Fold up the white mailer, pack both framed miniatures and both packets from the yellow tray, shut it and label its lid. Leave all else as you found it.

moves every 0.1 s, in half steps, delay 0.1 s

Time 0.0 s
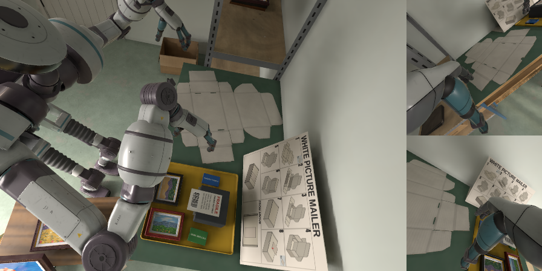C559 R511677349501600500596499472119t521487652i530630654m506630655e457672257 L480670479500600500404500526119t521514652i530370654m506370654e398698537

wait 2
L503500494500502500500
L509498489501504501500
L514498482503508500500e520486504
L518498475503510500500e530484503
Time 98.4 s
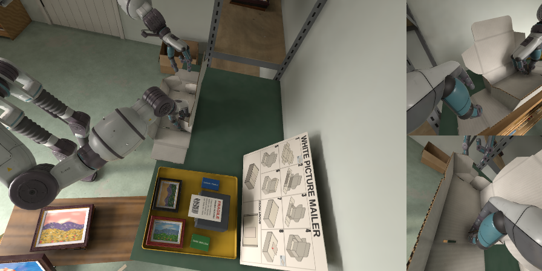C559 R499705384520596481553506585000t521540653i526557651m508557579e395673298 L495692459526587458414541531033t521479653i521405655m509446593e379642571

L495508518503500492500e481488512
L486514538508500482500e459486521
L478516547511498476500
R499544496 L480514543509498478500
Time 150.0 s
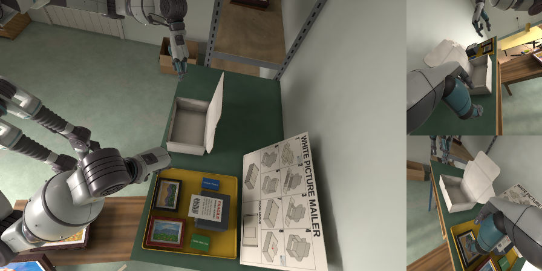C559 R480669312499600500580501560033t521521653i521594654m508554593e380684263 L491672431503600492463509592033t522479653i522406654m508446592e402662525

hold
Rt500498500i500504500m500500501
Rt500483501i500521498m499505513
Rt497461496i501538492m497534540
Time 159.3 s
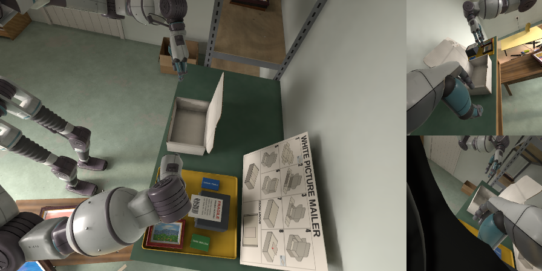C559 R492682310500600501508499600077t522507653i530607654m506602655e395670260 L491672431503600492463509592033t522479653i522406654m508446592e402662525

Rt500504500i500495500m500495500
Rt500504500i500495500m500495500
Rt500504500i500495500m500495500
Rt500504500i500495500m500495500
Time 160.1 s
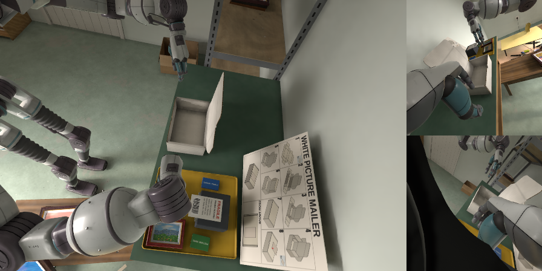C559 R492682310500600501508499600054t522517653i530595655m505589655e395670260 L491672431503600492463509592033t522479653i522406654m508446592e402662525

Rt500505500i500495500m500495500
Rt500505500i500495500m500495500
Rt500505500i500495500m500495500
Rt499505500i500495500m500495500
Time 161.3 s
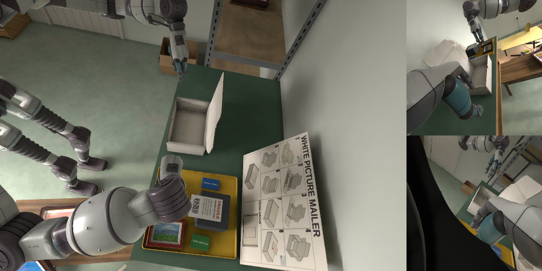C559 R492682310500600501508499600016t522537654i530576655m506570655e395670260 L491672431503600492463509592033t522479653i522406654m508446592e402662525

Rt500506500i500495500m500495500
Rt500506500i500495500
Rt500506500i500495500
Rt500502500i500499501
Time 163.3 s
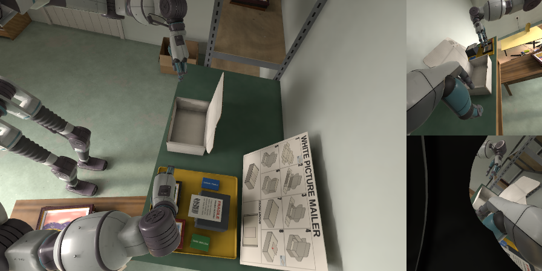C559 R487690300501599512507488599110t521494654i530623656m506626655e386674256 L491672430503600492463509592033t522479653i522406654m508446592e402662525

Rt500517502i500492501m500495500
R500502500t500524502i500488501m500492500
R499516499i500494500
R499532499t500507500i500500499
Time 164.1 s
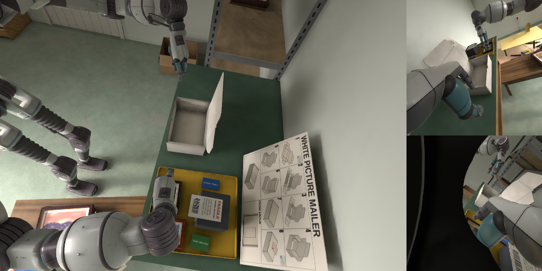C559 R487698300501599512507488599103t521496654i530615657m506623655e384676257 L491672431503600492463509592033t522479653i522406654m508446592e402662525

R506508522500500500500
R510504534i500504498
R512502543t500502500i500503499
R512502543i500503498
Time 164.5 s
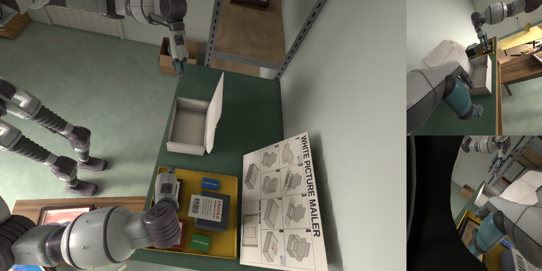C559 R488700305501599511507489599111t521490653i530620656m506623655e385677259 L491672431503600492463509592033t522479653i522406654m508446592e402662525

R507502529t500503500i500504498
R502502511
hold
R499500499t500502501
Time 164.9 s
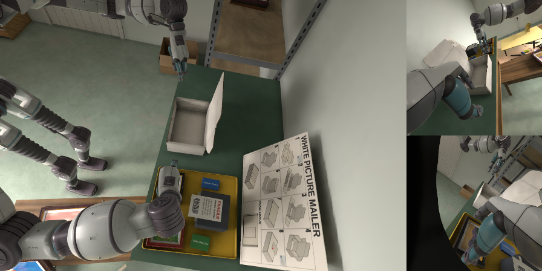C559 R490700310501599511507489599109t521492653i529618657m506623655e387678261 L491672431503600492463509592033t522479653i522406654m508446592e402662525

R499488496
R499474493
R499464490
R496464490t500499500
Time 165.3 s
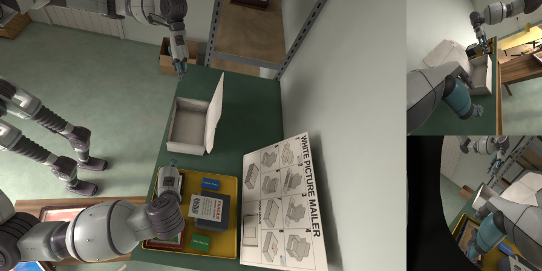C559 R490696309501599512507488599107t521494654i529618657m506623655e387677261 L491672431503600492463509592033t522479653i522406654m508446592e402662525

R498476491
hold
hold
hold
R501490501499512501500
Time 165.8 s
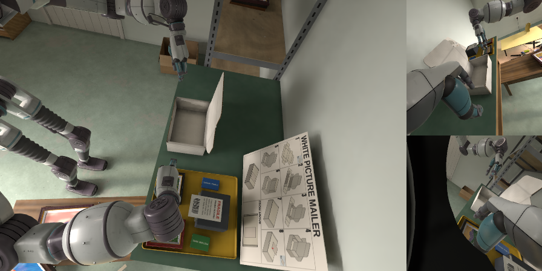C559 R489692307501599512507488599108t521492654i529618657m506623655e388676260 L491672431503600492463509592033t522479653i522406654m508446592e402662525

R501482504499526501500
R503484506497534503500
R501496507497536503500
R504504507497538503500
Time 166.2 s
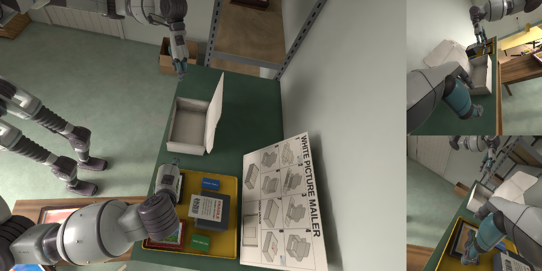C559 R490690308501599511521489597108t521492654i529618657m506623655e385676258 L491672431503600492463509592033t522479653i522406654m508446592e402662525

R504504507499538501500
R504502507499538501500
R503502506497538503500
R503504506497538503500
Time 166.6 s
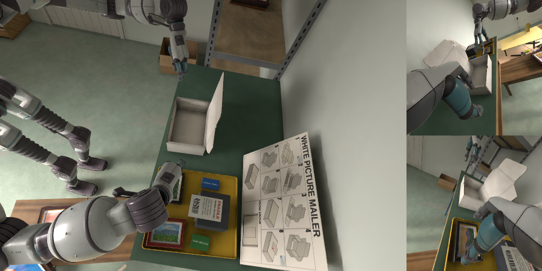C559 R491690310502600508550492586108t521492654i529618657m506623655e379680257 L491672431503600492463509592033t522479653i522406654m508446592e402662525

R503504506497538503500
R504504507496538501500
R504504507496536501500
R502504509497536500500
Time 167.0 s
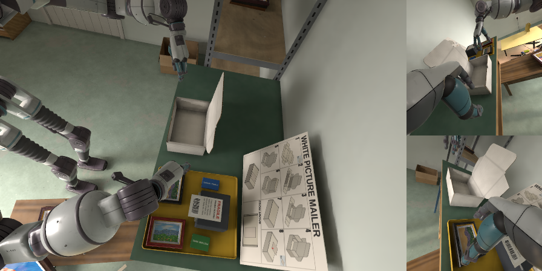C559 R491691310502600506569495572108t521492654i529618657m506623655e376681257 L491672431503600492463509592033t522479653i522406654m508446592e402662525

R504504507499538501500
R504504507497538503500
R504502507497538503500
R504502507496538501500
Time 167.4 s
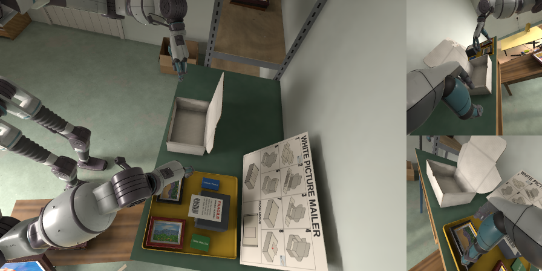C559 R492692312502600504586497551108t521492654i529618657m506623655e374684259 L491672431503600492463509592033t522479653i522406654m508446592e402662525

R504504507496536501500
R504504507494536503500
R504502507496536504500
R503502506497524503500
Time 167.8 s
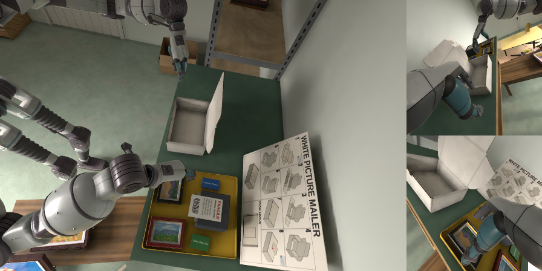C559 R493692313500600501597499524108t521492654i529618657m506623655e375688264 L491672431503600492463509592033t522479653i522406654m508446592e402662525

hold
hold
hold
hold
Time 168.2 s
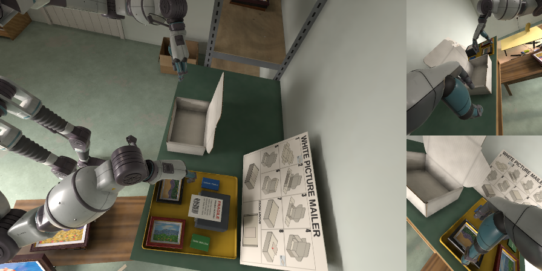C559 R493692314500600500599500517108t521492654i529618657m506623655e376688265 L491672431503600492463509592033t522479653i522406654m508446592e402662525

hold
hold
R499500499
hold
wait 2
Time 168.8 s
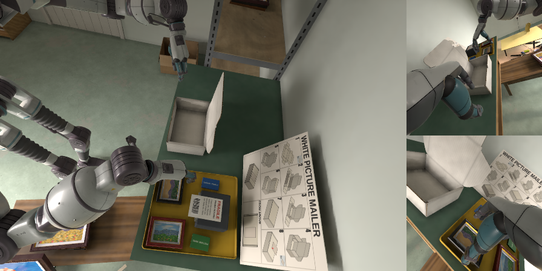C559 R493692313500600500599500517108t521492654i529618657m506623655e376688264 L491672431503600492463509592033t522479653i522406654m508446592e402662525

R501520499
R500538497
R499550496
R502542496
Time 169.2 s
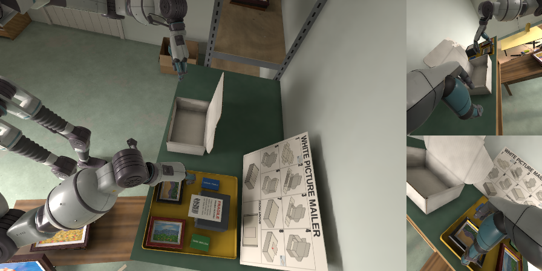C559 R493697313499600500599500517108t521492654i529618657m506623655e374689265 L491673431503600492463509592033t522479653i522406654m508446592e402662525

R517528498
R534510499
R544500498
R543500499
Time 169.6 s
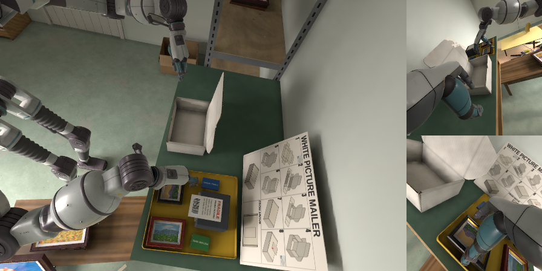C559 R497702312499600500599501517109t521492653i529618657m506623655e374690266 L491672431503600492463509592033t522479653i522406654m508446592e402662525

R527500500
R508496500
R492478500
R484462501
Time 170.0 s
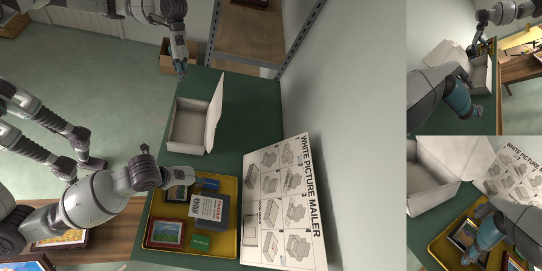C559 R502702312499600500599501517109t521492654i529618657m506623655e379689268 L491672431503600492463509592033t522479653i522406654m508446592e402662525

R489468500
hold
R500500500
hold
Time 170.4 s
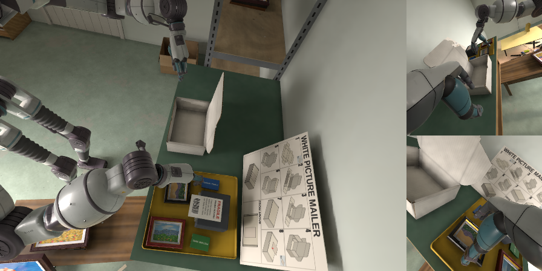C559 R500697312500600500599500517109t521492654i529618657m506623655e379688267 L491672431503600492463509592033t522479653i522406654m508446592e402662525

hold
hold
R500504500501512499500
R499510499500526497500
R497518500499530499500
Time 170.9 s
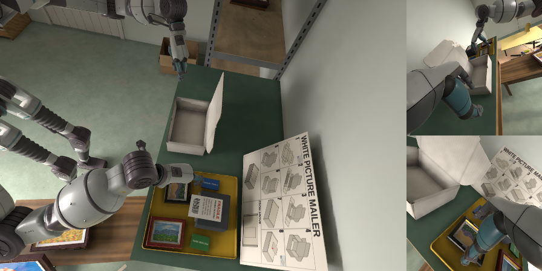C559 R500697312500600500599500514109t521492654i529618657m506623655e379688267 L491672431503600492463509592033t522479653i522406654m508446592e402662525

R500520500499526499500
R500524500499516499500
R500526500
R500524500
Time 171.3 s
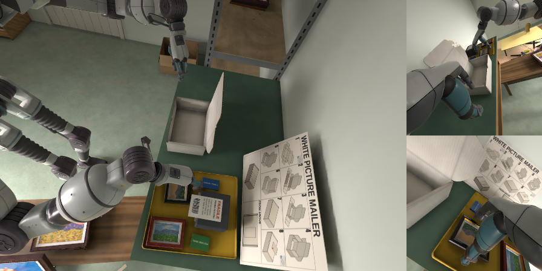C559 R500701312501600500600499496109t521492654i529618657m506623655e376693271 L491672431503600492463509592033t522479653i522406654m508446592e402662525

R500522500
R500516500
hold
Ri501508498
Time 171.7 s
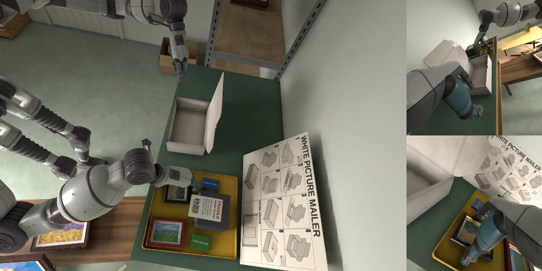C559 R500704312502600500600498496108t521492654i529618657m506623654e375693272 L491672431503600492463509592033t522479653i522406654m508446592e402662525

Rt500507501i500504499m500498500
Rt500514502i500498500m500494500
Rt500524503i500488502m500491500
Rt501528502i500485503m500489501
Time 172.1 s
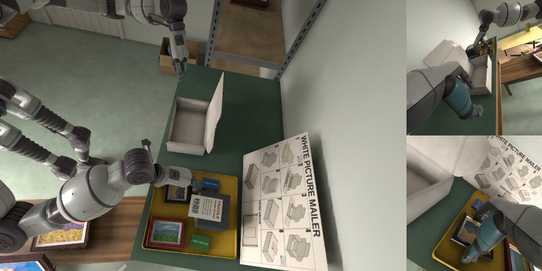C559 R500705312502600500600498496105t521497654i530621656m506622654e375694272 L491672431503600492463509592033t522479653i522406654m508446592e402662525

Rt501526500i500487501m500491500
Ri500487501
hold
Rt501523499i500487500m500493499
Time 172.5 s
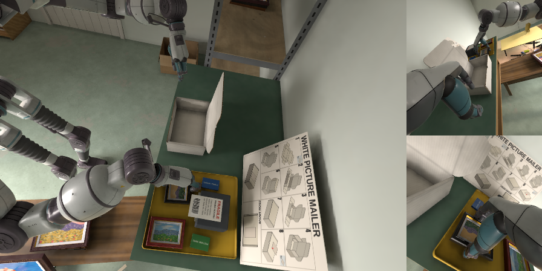C559 R499704312501600500600499496090t521505655i530615657m506615655e376693272 L491672431503600492463509592033t522479653i522406654m508446592e402662525

Rt501524499m500493500
Rm500492500
Rt501525499i499486500m500491500
hold
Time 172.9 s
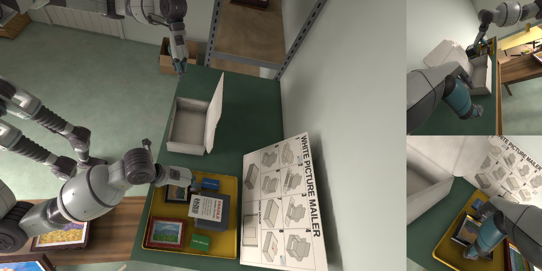C559 R500704312501600500600499496090t521504654i530614656m506615654e376693272 L491672431503600492463509592033t522479653i522406654m508446592e402662525

Rt502526499
hold
Rt502527499i500485501m500490500
hold
R500506500
R500498500
R499488499
R499480499
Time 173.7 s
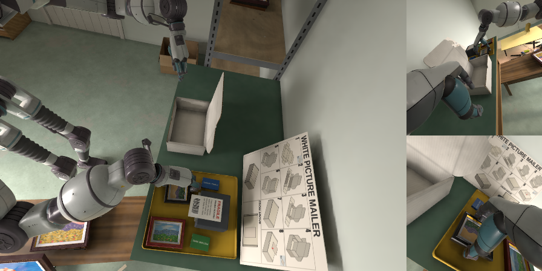C559 R500704312501600500600499496089t521505654i530614656m506614654e376693271 L491672431503600492463509592033t522479653i522406654m508446592e402662525

R499476499500500500500
R499484499
R499492499
hold
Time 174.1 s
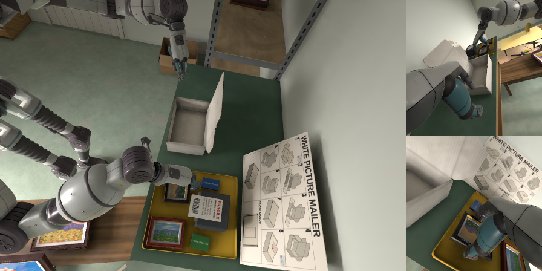C559 R499701312501600500600499496089t522505654i530614656m506614654e377692271 L491672431503600492463509592033t522479653i522406654m508446592e402662525

hold
R491470502
R483438502t500527498i500484500
R489408500500498500500
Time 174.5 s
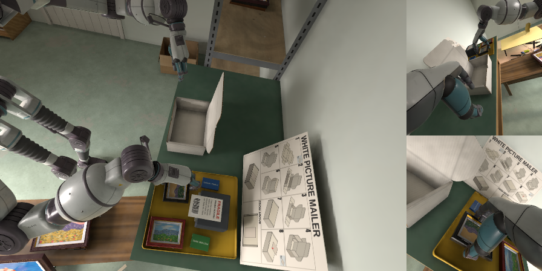C559 R498697312501600500600499496089t522505654i530614656m506614654e377692271 L491672431503600492463509592033t522479653i522406654m508446592e402662525

R500404500500494500500
R517426506500482500500
R522462515501470501500
R514488530501462501500
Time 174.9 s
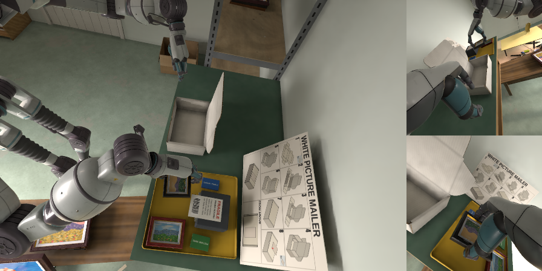C559 R499681313502600500600498505089t521505654i530614655m506614654e384686268 L491672431503600492463509592033t522479653i522406654m508446592e402662525

R502494547500460500500
R492498559500460500500
R489498562501462499500
R489500562501462499500
